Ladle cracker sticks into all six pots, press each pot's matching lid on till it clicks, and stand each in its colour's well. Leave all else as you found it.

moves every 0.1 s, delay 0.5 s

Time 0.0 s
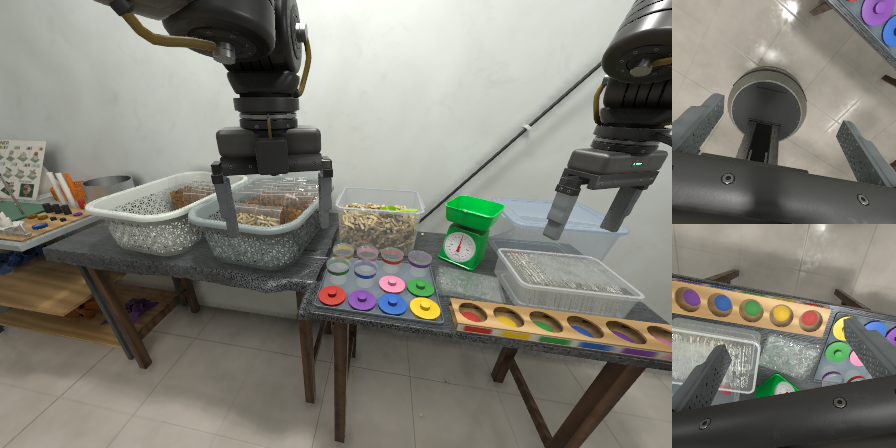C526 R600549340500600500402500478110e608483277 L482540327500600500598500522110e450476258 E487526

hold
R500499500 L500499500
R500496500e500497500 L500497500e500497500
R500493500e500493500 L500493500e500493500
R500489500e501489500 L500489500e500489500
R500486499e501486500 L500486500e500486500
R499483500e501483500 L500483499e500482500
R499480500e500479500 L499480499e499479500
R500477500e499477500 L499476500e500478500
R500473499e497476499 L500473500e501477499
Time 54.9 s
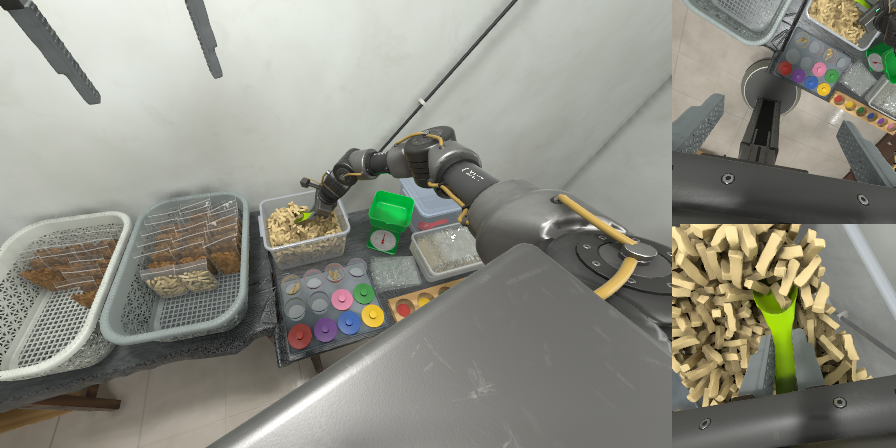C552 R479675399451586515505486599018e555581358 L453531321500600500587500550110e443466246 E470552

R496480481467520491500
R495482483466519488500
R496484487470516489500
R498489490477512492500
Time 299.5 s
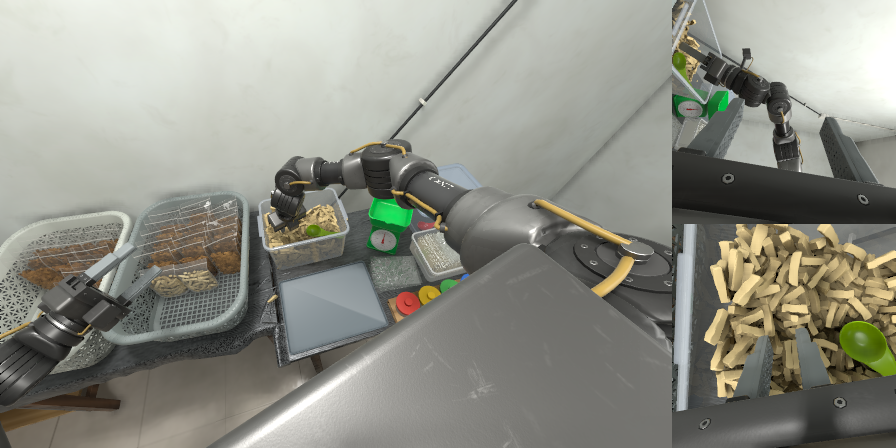C552 R458671381480594528582500557024e529583353 L409607313550500587500400500075e400636206 E470552

R503500469488534496500e472484494
R502501466487534498500e478486495
R502500464487534501500e490487499
R503500460486534503500e500491502
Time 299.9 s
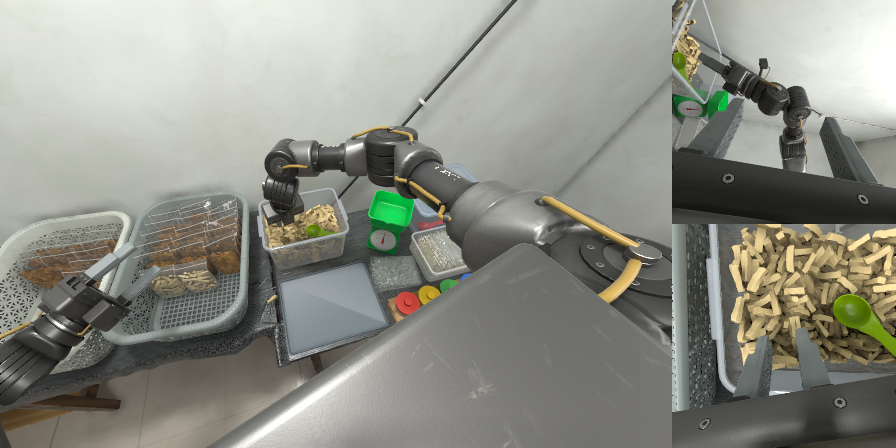C552 R460660374487596525592502539024e527578355 L409607313550500587500400500075e399636206 E470552

R503500458486534505500e507492505
R502500457486534506500e515495507
R501500457486533507500e519506506
R500501458486533507500
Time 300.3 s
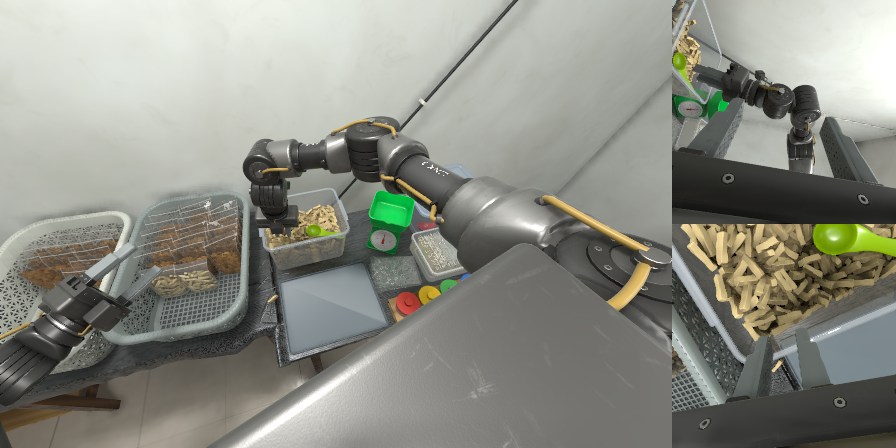C552 R461660361498599511600503492024e519572353 L409607313550500587500400500075e400636206 E470552

R499505462487532507500
R497513469489530508500
R494525483491525509500
R492537494494521509500
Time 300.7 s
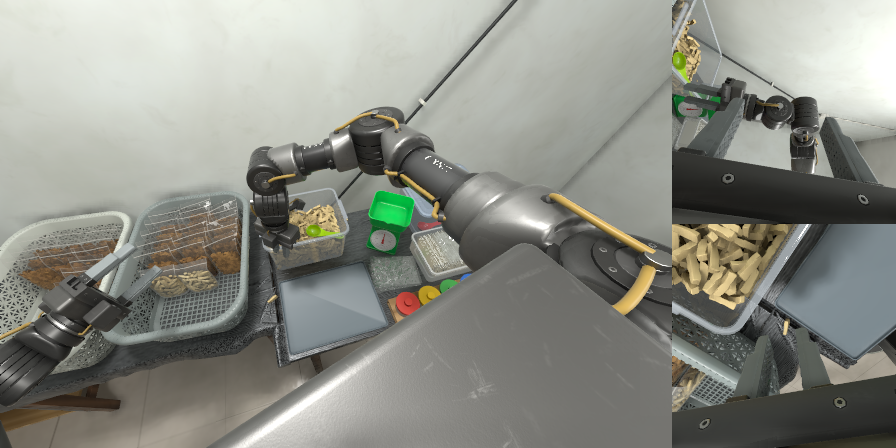C552 R461660342489599493581505442024e524571356 L409607313550500587500400500075e400636206 E470552

R491547503496519510500
R489550507497517510500
R489549507498514509500
R488544505499510507500
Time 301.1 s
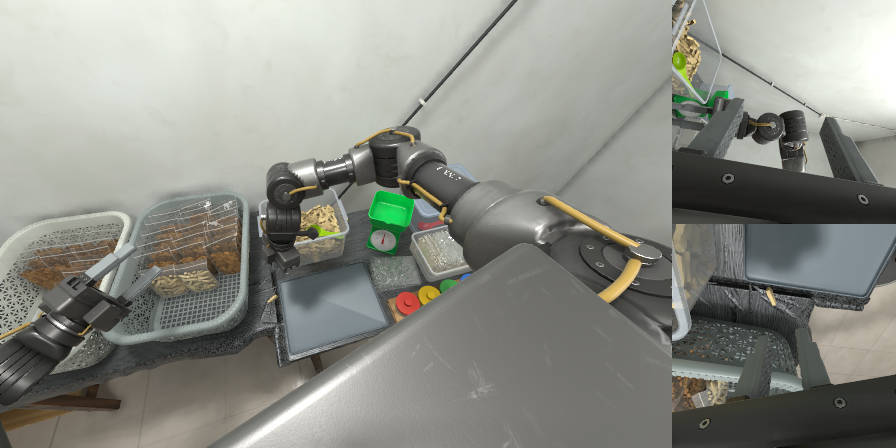C552 R460665332476596487555502416024e533583355 L409607313550500587500400500075e399636206 E470552

R488538502500506504500
R488529500500503502500
R491520499
R494511500501500501500
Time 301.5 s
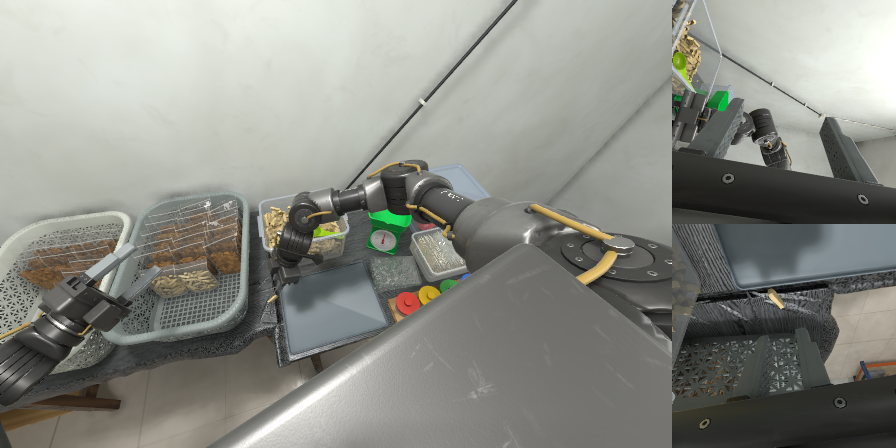C552 R455687333460591489531503405024e540599348 L409607313550500587500400500075e399636206 E470552

hold
hold
R501500500
hold
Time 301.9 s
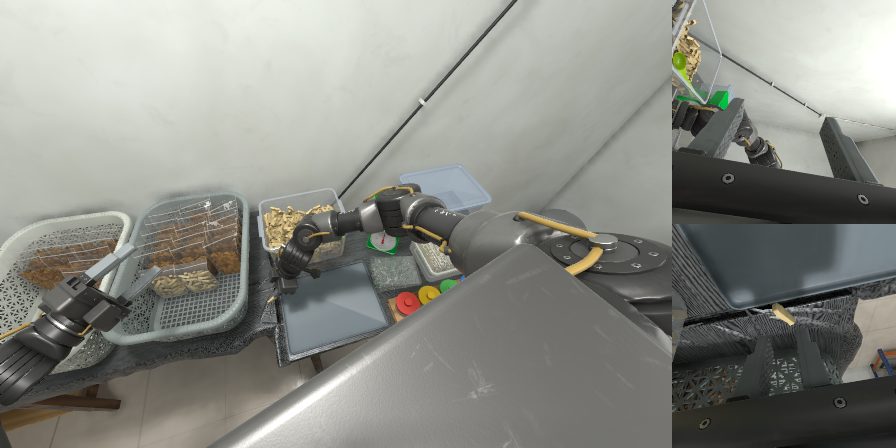C552 R451697334457590491527503404024e537607342 L409607313550500587500400500075e400636206 E470552

R500501500500500500505
R498504499
R496509498
R494514498
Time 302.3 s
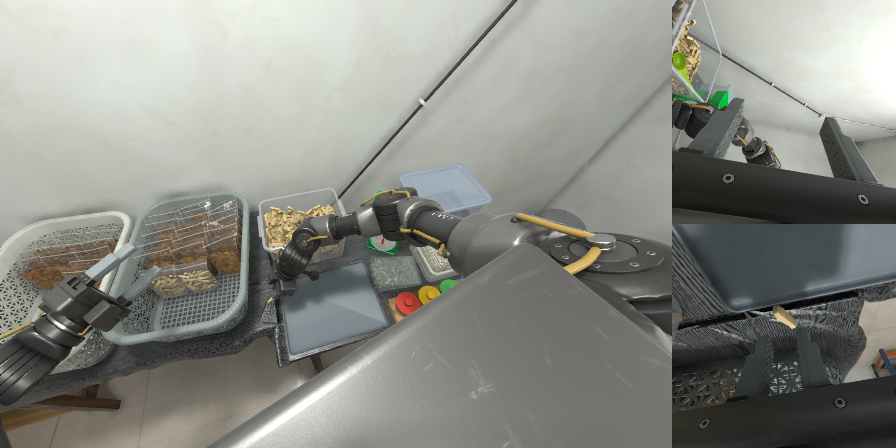C552 R450698334457590491527504404024e536608342 L409607313550500587500400500075e400636206 E470552

R493518498
R493517497
R495515498
R495510499
R497507500
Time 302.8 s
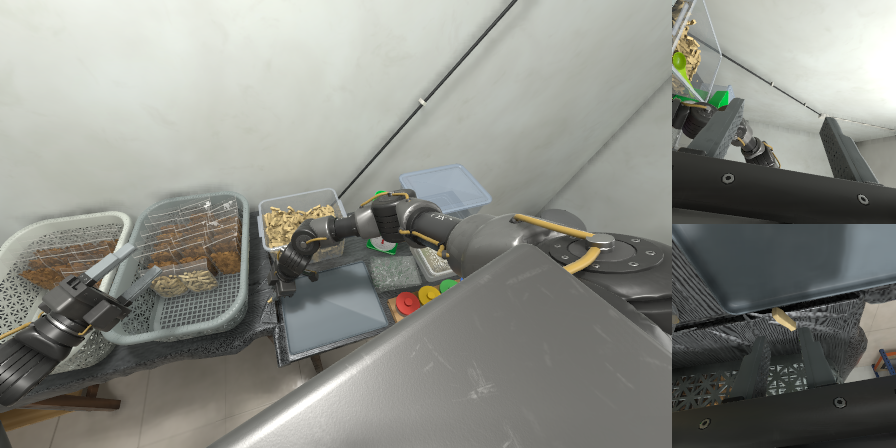C552 R449701333457590491527503404029e534610340 L409607313550500587500400500075e400636206 E470552

R498504499
hold
hold
R499501500500500500478
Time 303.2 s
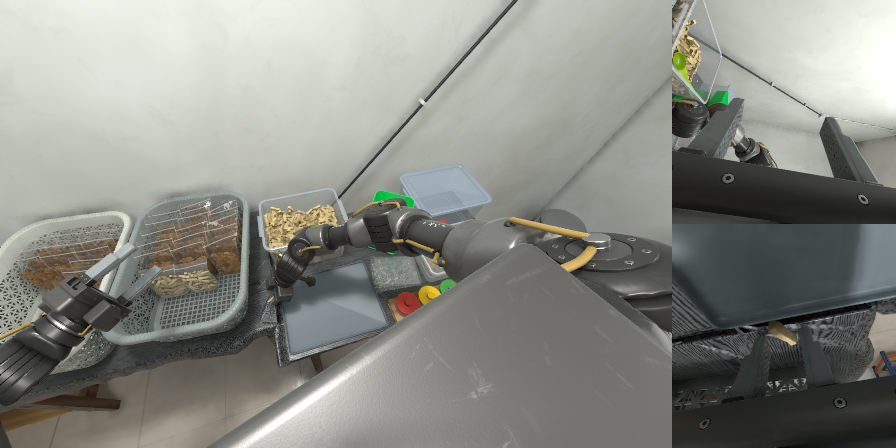C552 R447708332457590491527503404029e530612336 L409607313550500587500400500075e400636206 E470552

hold
R498501499
hold
R499501501
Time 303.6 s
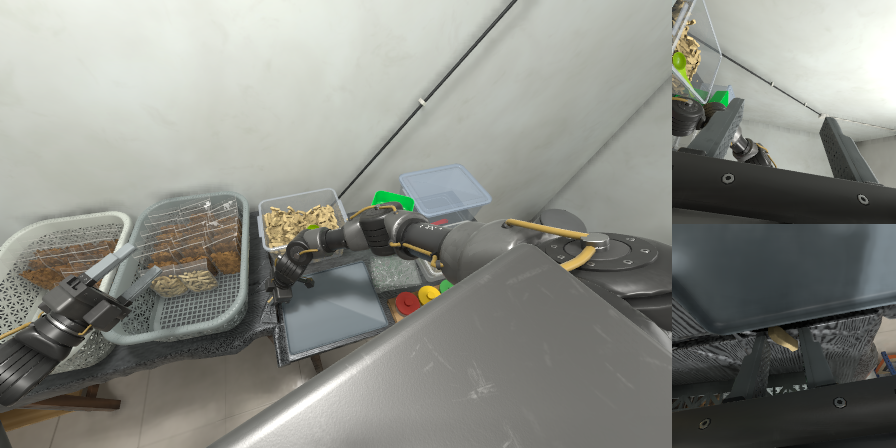C552 R446709332457590491527504404029e529613335 L409607313550500587500400500075e399636206 E470552

hold
hold
hold
R501498500
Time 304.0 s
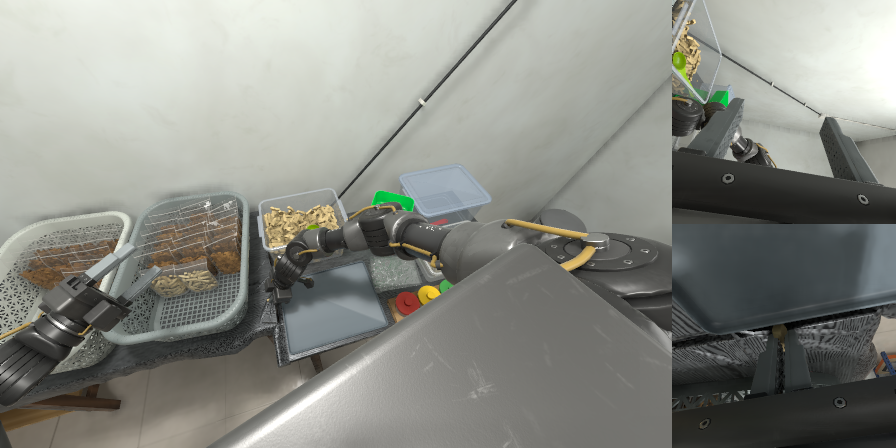C552 R446709332457590491527503404004e529613335 L409607313550500587500400500075e400636206 E470552

R502495501
R504490501
R507484501
R511475502
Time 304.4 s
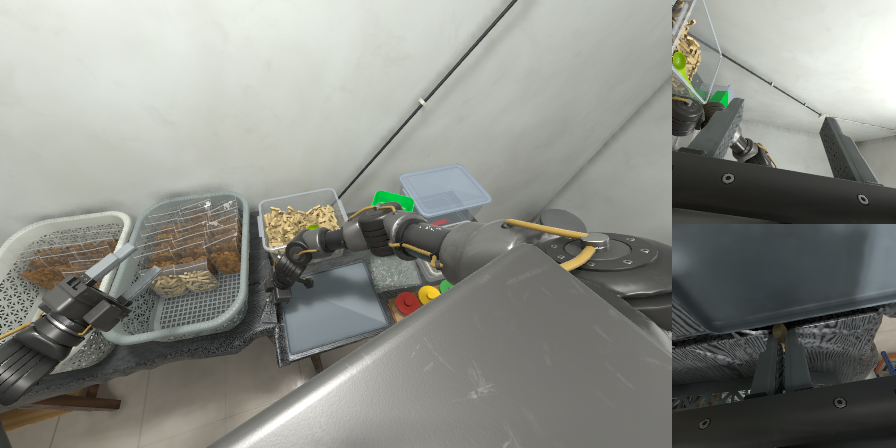C552 R446709332457590491527504404004e529613335 L409607313550500587500400500075e400636206 E470552

R515469504
R515472503e520485517
R511479502
R506489501
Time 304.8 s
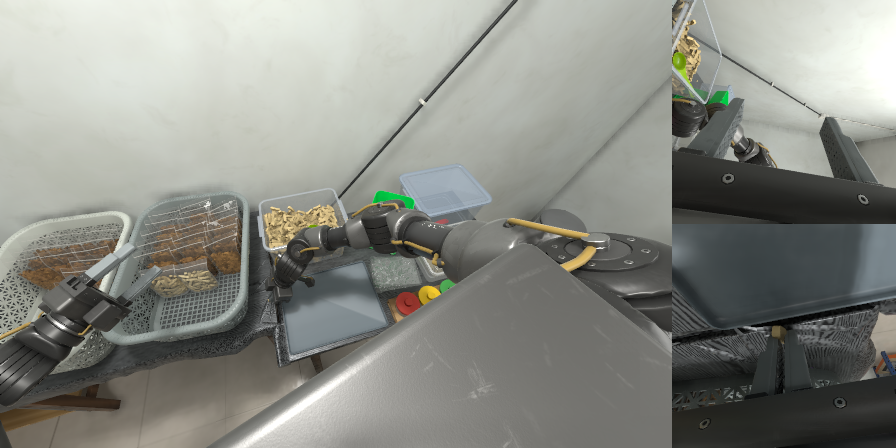C552 R448705332457590491527504404004e532612337 L409607313550500587500400500075e400636206 E470552

hold
hold
hold
hold
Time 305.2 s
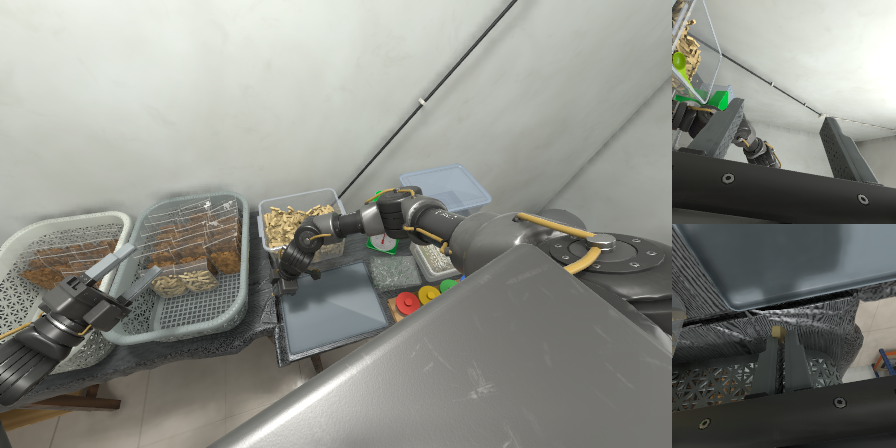C552 R453693334457590492527504404004e540606344 L409607313550500587500400500075e399636206 E470552

R500499500
hold
hold
hold
hold
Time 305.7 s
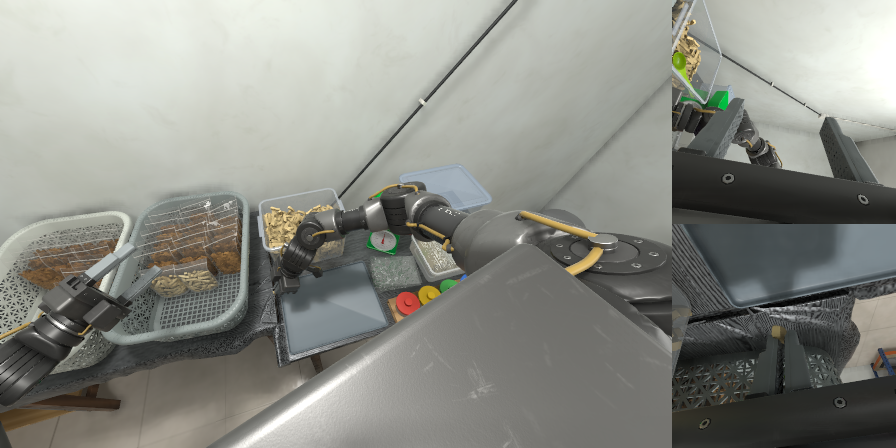C552 R453693334457590491527504404004e541606344 L409607313550500587500400500075e400636206 E470552

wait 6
R500500500
hold
R501496500
R503490500
R506477500500497498500
R508465498501494496500
R508454495502489493500
R509450491502485491500
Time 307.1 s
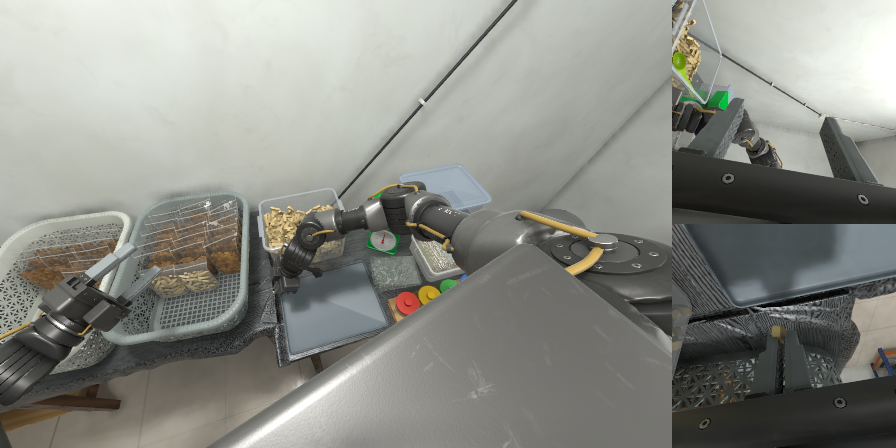C552 R453693334457590491527504404004e541605344 L409607313550500587500400500075e400636206 E470552

R508451494503481489500e475456517
R507456500505479489500
R505467513507475489500
R503480527510471490500
